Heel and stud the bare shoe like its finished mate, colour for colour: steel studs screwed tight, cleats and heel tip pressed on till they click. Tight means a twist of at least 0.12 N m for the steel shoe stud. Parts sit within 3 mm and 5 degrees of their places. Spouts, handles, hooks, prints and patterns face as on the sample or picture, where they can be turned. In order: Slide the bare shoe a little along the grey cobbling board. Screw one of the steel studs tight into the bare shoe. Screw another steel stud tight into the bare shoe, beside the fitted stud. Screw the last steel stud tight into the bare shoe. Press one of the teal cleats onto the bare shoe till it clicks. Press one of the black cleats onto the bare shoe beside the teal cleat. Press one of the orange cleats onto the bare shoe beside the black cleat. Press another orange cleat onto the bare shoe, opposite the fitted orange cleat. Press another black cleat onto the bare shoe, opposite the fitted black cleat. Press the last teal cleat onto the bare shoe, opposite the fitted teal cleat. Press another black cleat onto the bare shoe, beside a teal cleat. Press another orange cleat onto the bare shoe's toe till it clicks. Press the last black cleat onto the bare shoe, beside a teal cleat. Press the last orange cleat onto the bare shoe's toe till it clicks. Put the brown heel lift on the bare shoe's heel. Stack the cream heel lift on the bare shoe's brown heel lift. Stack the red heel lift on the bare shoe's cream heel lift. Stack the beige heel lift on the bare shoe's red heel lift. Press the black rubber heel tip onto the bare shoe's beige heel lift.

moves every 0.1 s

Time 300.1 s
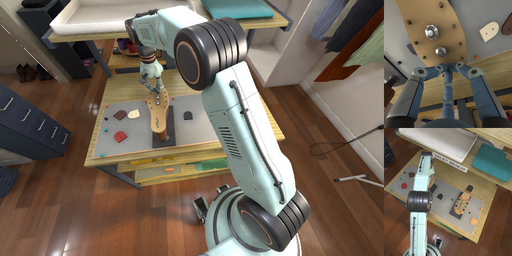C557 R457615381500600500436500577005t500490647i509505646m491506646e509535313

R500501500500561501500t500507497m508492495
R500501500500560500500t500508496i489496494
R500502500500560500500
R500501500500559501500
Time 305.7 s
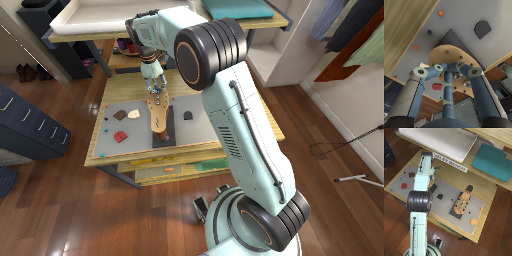C557 R457616381500600500536500407008t500489647i511506647m490506647e508535313

R500501499500549500500t500507496i491495494m508494495
R500501500500558501500t500508496i489494494m511493494
R500501500500559501500t500508496
R500501500500559500500i489494494
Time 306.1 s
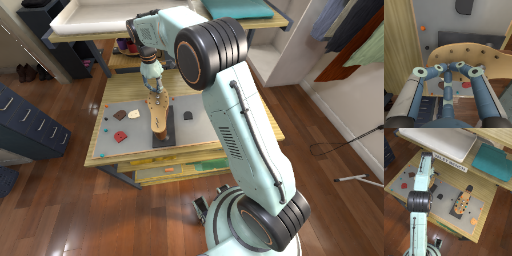C557 R457616381499600500458500409007t500489646i511505647m490506647e509535313

R500501500500560500500
R500501500500560500500
R500501500500560500500
R500501500500560500500
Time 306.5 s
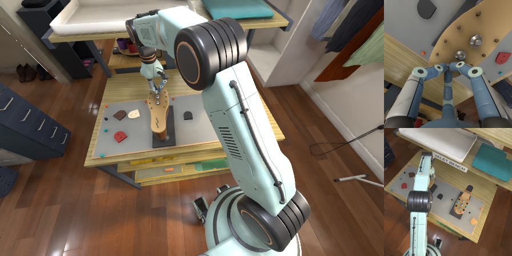C557 R457616381500600500403500477007t500490646i511505647m490506647e509535313

R500501500500560500500
R500501500500559500500
R500501500500559500500
R500501500500560501500
